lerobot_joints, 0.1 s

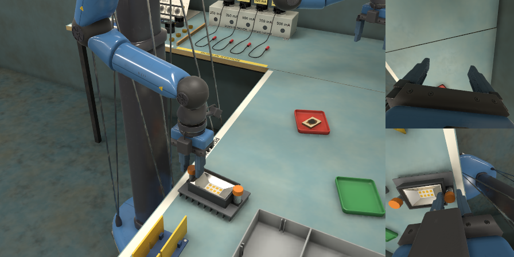R joints 2 -34 115 0 -82 86, 219 -221 65, 0 0 -100, -100 -3 0, 33. L joints 42 23 83 1 -103 -148, 456 548 204, 4 2 -100, 96 -28 4, 94. Torso joints 831. Base. Camera 634 -848 712, -45 69 -57, 83 55 0
{"right_j1.pos": 2.3, "right_j2.pos": -33.5, "right_j3.pos": 115.0, "right_j4.pos": 0.1, "right_j5.pos": -81.6, "right_j6.pos": 85.7, "right_grip.pos": 35, "left_j1.pos": 41.7, "left_j2.pos": 23.0, "left_j3.pos": 83.0, "left_j4.pos": 0.7, "left_j5.pos": -103.1, "left_j6.pos": -147.8, "left_grip.pos": 100, "t1.pos": 830.9, "forward.pos": 0.0, "left.pos": 0.0, "turn_left.pos": 0.0}

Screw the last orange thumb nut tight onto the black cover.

{"right_j1.pos": 2.5, "right_j2.pos": -33.5, "right_j3.pos": 114.8, "right_j4.pos": 0.1, "right_j5.pos": -81.3, "right_j6.pos": 85.7, "right_grip.pos": 42, "left_j1.pos": 41.7, "left_j2.pos": 23.0, "left_j3.pos": 82.9, "left_j4.pos": 0.7, "left_j5.pos": -103.1, "left_j6.pos": -147.8, "left_grip.pos": 100, "t1.pos": 830.9, "forward.pos": -0.1, "left.pos": 0.1, "turn_left.pos": 0.0}
